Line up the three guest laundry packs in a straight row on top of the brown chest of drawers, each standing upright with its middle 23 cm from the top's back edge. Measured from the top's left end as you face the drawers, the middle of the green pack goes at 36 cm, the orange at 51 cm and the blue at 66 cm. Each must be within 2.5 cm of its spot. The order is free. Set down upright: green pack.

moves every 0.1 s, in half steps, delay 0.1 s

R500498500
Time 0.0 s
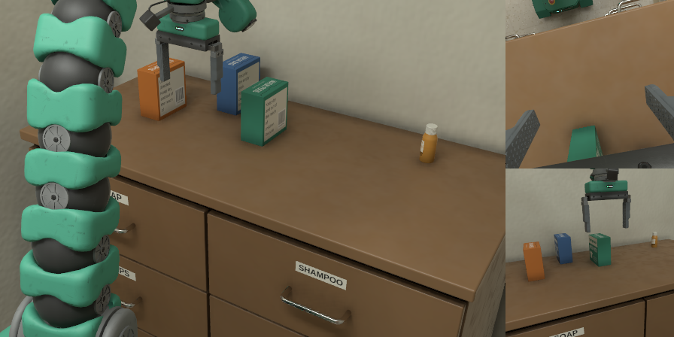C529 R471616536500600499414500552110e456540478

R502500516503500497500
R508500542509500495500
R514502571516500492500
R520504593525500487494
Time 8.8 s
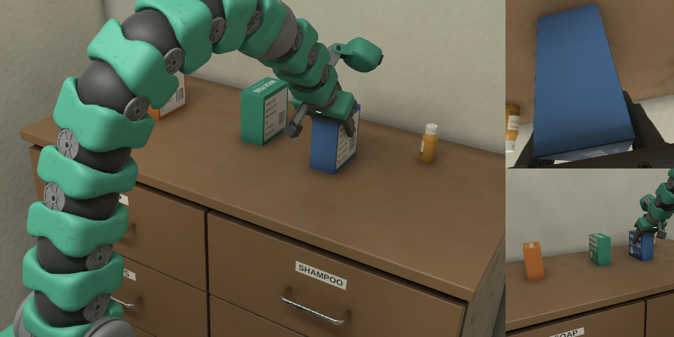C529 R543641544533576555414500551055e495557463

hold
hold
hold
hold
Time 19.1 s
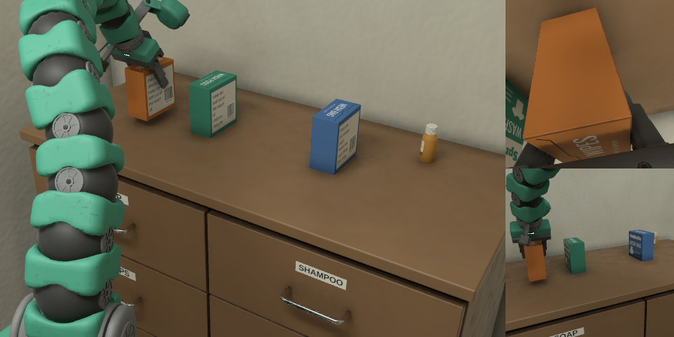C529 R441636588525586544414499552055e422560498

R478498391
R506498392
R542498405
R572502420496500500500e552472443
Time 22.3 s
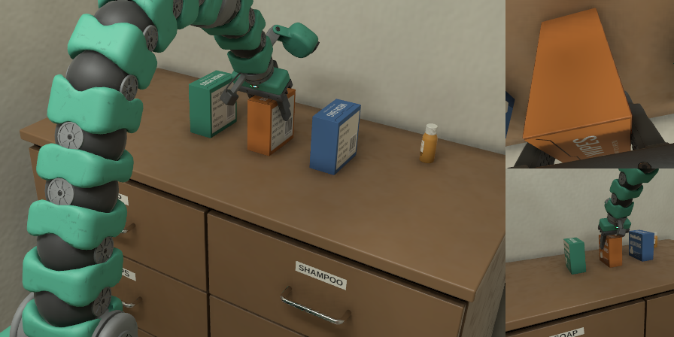C529 R512642563525587543414500551055e474556485

hold
R499498497
hold
hold
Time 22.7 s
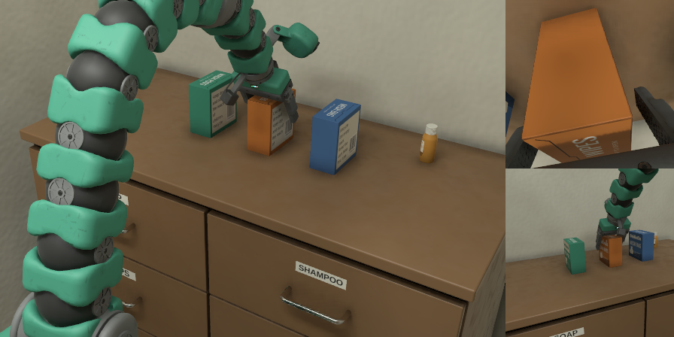C529 R511642563525587543414500552090e474556485

hold
hold
R495478491
R490458483500500500505
R482436471
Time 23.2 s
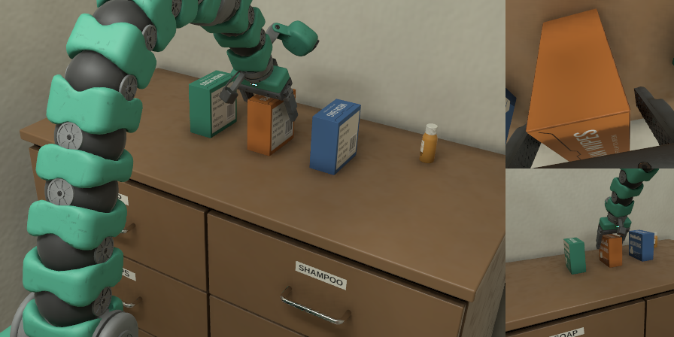C529 R511638561525587543414500551090e473554482

R479428463500500500515
R472426452
R469432448500500500505
R469438450
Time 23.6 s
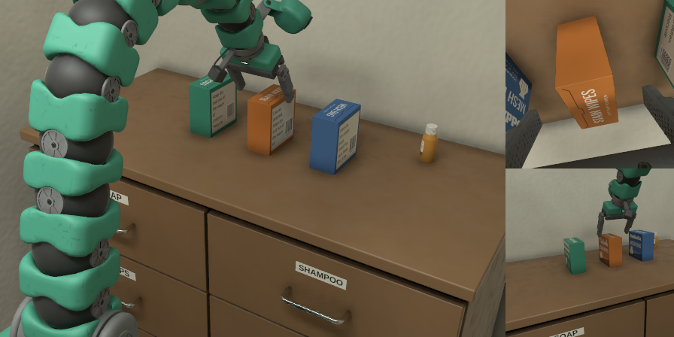C529 R505623552526586544414500551110e467545470

R472452454497500501500
R479464463
R485472474
R492484488
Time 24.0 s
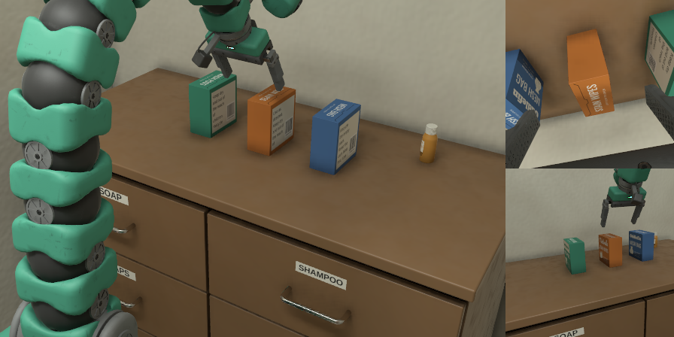C529 R500615544526587543414500552110e462540461

R497494497
hold
hold
hold
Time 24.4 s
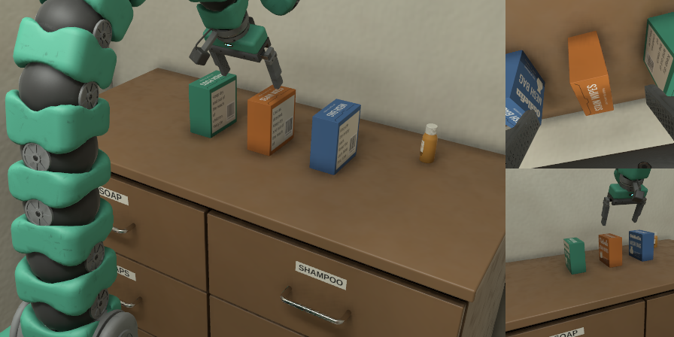C529 R500615544525587543414500551110e462540461

hold
hold
hold
hold
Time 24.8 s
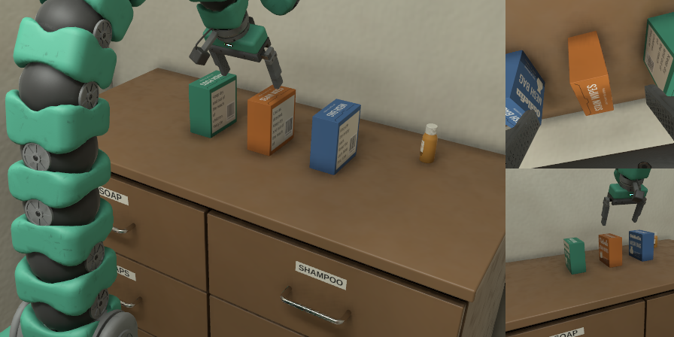C529 R500615544525587543414500551110e462540461

hold
hold
hold
hold
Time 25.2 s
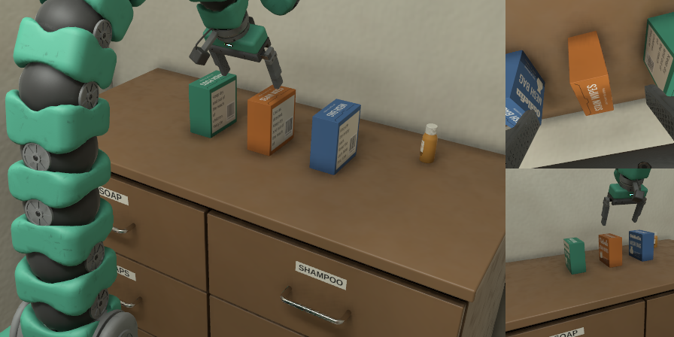C529 R500615544525587543414500551110e462540461

done
